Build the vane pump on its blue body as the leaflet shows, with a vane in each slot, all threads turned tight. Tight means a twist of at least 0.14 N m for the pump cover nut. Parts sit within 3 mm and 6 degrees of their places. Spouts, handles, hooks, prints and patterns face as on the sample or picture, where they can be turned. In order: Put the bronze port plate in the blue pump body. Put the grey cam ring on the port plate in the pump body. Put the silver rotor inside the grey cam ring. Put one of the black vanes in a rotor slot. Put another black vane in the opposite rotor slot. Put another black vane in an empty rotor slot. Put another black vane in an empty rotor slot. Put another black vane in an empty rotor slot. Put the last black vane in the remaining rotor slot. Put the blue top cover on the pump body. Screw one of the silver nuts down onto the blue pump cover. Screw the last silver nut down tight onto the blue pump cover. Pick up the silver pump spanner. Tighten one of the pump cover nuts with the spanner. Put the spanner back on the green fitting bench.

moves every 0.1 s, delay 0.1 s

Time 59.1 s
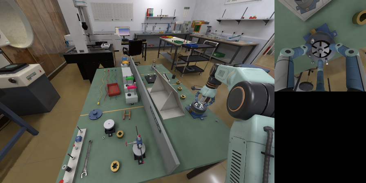C538 R616619366500600499576501565045t500470646i527516646m473516647e577542289

R500467496505500498500t500512500i490494500m510494500
R500467489512500495500t500503499i496498499m504497499
R500475482518500491500t500513495i483490492m517490492
R500488477523500489500t500502499i497498499m503498499
R500502477523500489500t500512495i486492493m514492493
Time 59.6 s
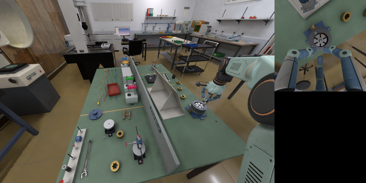C538 R617606360512596526574474562013t500484644i512507643m488507643e567524270

R501507482517501491500t500498503i504502504m496502504
R501506489511501494500t500504498i494496497m507496497
R500504495t500495504i507504505m493504505
Rm495503503
R500500500500500500500
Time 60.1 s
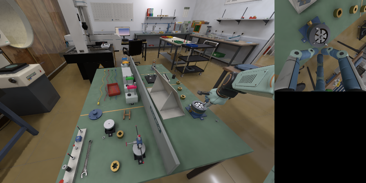C538 R617608355521588542571456555015t500483646i513508645m487507645e561518259

hold
hold
B499499499
B499496499
B500494498
B500491496
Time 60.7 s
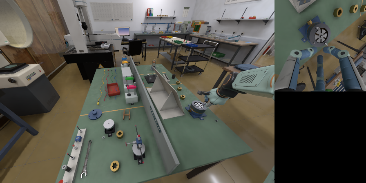C538 R617607355521588542571456555020t500482647i516509647m485509646e562518259

R500501501 B499488495
B499486495
B499484494
B499481492
B498479491
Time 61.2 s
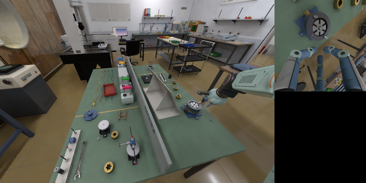C538 R617608355521588542571456555020t500482647i516509647m485509646e563518259

B498477491
B498475491
B498473490
B498471488
B498469487
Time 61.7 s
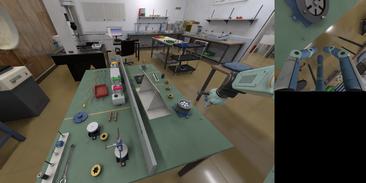C538 R617608355521588542571456555020t500482647i516509647m485509646e563518259

B497467487
B497466487
B497465487
B497464486
B497463485
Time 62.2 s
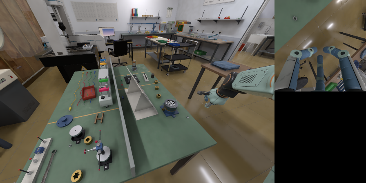C538 R617608355521588542571456555020t500482647i516509647m485509646e564518259

B497462485
B497462485
B497461484
B497461484
B497461485
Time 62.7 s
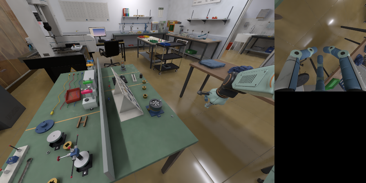C538 R617608355521588542571456555020t500482647i516509647m485509646e564518259

B497461485
B497461485
B497461485
B497462485
B497463485
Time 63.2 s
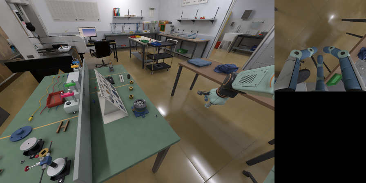C538 R617608355521588542571456555020t500482647i516509647m485509646e563519259

B497463485
B497464486
B497466487
B498467487
B498469487
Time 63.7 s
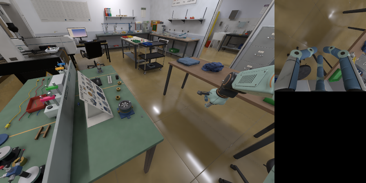C538 R617608355521588542571456555020t500482647i516509647m485509646e563519259

B498471488
B498473490
B498475490
B498477491
B498478492
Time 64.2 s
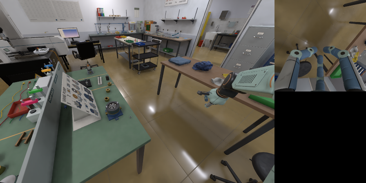C538 R617608355521588542571456555020t500482647i516509647m485509646e562519259

B499480492
B499483493
B499486494
B499488495
B499491497
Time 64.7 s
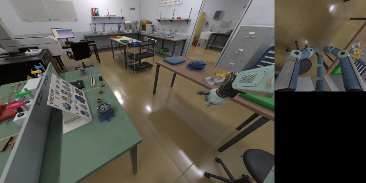C538 R617608355521588542571456555020t500482647i516509647m485509646e562519259

B499493498
B500496498
hold
B502499503
B506496508
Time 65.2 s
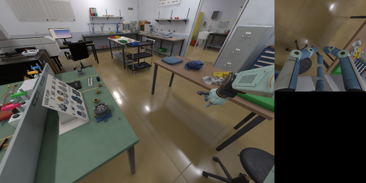C538 R617608355521588542571456555020t500482647i516509647m485509646e561518259

B510493514
B514490519
B518488524
B523486530
B527484536
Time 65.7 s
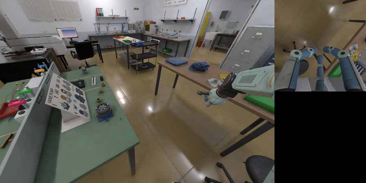C538 R617607355521588542571456555020t500482647i516509647m485509646e562518261

B530481541
B534479545
B538477549
B541476554
B544474558
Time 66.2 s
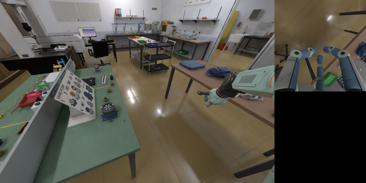C538 R617608355521588542571456555020t500482647i516509647m485509646e562518262

B547473562
B549471565
B552470569
B555469572
B556468573
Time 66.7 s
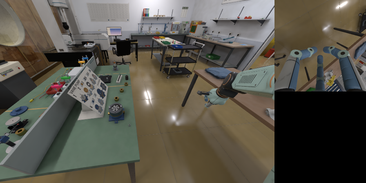C538 R617608355521588542571456555020t500482647i516509647m485509646e562519263

B558467575
B560466578
B560466578
B561466579
B561465580
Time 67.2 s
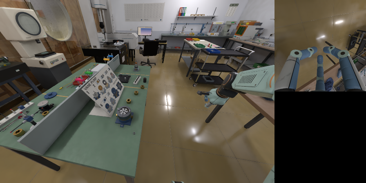C538 R617608355521588542571456555020t500482647i516509647m485509646e562519263

B561465581
B562465581
B561466579
B560466578
B560466578
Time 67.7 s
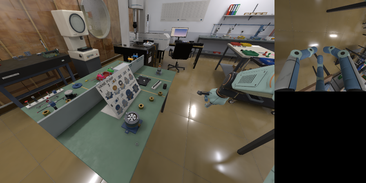C538 R617608355521588542571456555020t500482647i516509647m485509646e563519263

B558467575
B556468573
B554469572
B552470568
B549472565
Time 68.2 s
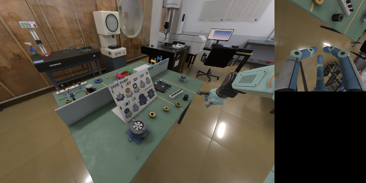C538 R617608355521588542571456555020t500482647i516509647m485509646e562519262

B547473562
B544474558
B540475553
B536478548
B533480544
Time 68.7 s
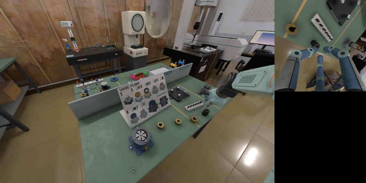C538 R617608355521588542571456555020t500482647i516509647m485509646e562519261

B530482540
B526484535
B522486530
B518488525
B514491519
